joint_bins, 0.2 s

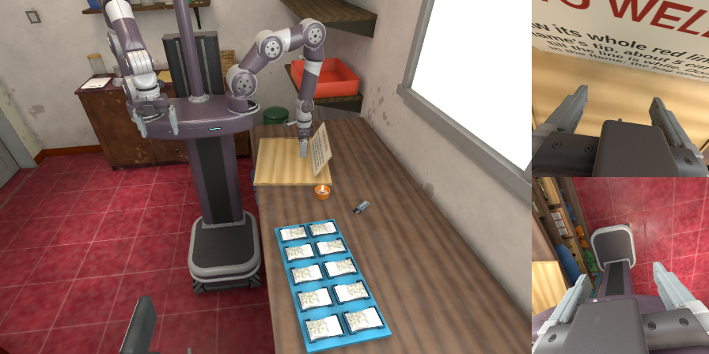R joints -24 -14 16 132 0 45 24, 261 -98 324, 0 0 -100, 0 -100 0, 94. L joints 99 44 24 122 2 -9 -20, 16 445 47, -1 -1 -100, 99 -15 0, 94. Torso joints 760. Base. Camera 1160 189 785, -79 5 -61, 10 99 -4

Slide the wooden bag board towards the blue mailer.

128 128 128 128 128 128 128 255 128 131 129 126 128 127 129 255 128 128 128 128
